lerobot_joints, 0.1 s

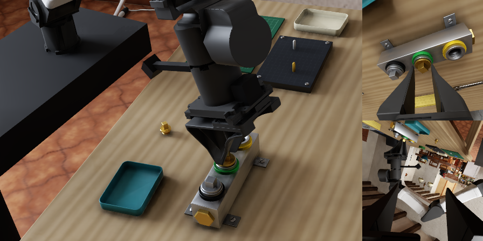R joints 41 -82 164 22 74 -18, 203 -134 167, 53 81 -25, -85 48 -24, 75. L joints 19 41 69 51 94 11, 515 149 67, 32 -3 -95, 11 99 1, 27. Camera 871 -354 606, -51 61 -61, 82 56 -12
{"right_j1.pos": 40.6, "right_j2.pos": -81.5, "right_j3.pos": 164.2, "right_j4.pos": 22.2, "right_j5.pos": 74.2, "right_j6.pos": -18.4, "right_grip.pos": 100, "left_j1.pos": 18.8, "left_j2.pos": 40.7, "left_j3.pos": 69.4, "left_j4.pos": 51.4, "left_j5.pos": 94.3, "left_j6.pos": 11.5, "left_grip.pos": 36}

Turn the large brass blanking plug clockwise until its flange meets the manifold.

{"right_j1.pos": 40.6, "right_j2.pos": -81.5, "right_j3.pos": 164.2, "right_j4.pos": 22.2, "right_j5.pos": 74.2, "right_j6.pos": -18.4, "right_grip.pos": 100, "left_j1.pos": 19.3, "left_j2.pos": 41.1, "left_j3.pos": 68.4, "left_j4.pos": 53.9, "left_j5.pos": 100.2, "left_j6.pos": 29.0, "left_grip.pos": 29}
